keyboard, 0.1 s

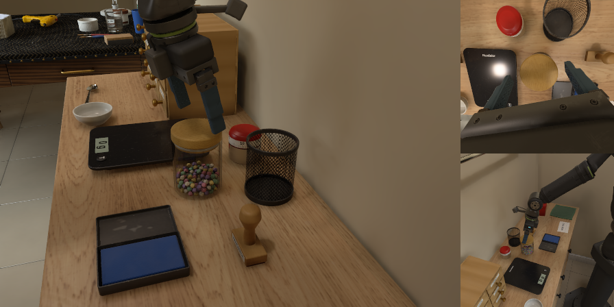R -44 237 546, 22 96 14, 54 0 -84, 98. Camera 376, 1 49 87, 100 -2 0

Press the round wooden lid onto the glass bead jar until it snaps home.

-
